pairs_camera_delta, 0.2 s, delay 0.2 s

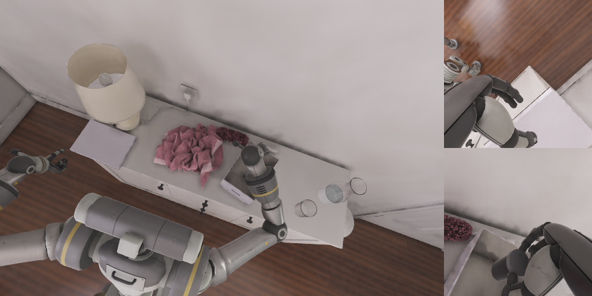R 145 26 1003, -13 37 92, 75 -57 33, 18, tips 14 18 91, 15 59 91, 5 38 53, -9 36 47, -18 35 43. L -685 34 973, 24 -55 80, 29 -74 -60, 45, tips 13 -11 105, 19 -68 105, 5 -68 105, -8 -34 56, -18 -32 50. Camera 1114, 13 -37 -92

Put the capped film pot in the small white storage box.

R: position x=-8 y=+13 z=+37 rotation rx=+0.4 ry=-0.9 rz=-2.4 grip=-15 thumb thumb_x=+1 thumb_y=+9 thumb_z=-3 index index_x=+1 index_y=-10 index_z=-3 middle middle_x=+0 middle_y=+0 middle_z=+0 ring ring_x=+0 ring_y=+0 ring_z=+0 little little_x=+0 little_y=+0 little_z=+0 | L: position x=+0 y=+0 z=+0 grip=+1 thumb thumb_x=+0 thumb_y=+0 thumb_z=+0 index index_x=+0 index_y=+0 index_z=+0 middle middle_x=+0 middle_y=+0 middle_z=+0 ring ring_x=+0 ring_y=+0 ring_z=+0 little little_x=+0 little_y=+0 little_z=+0
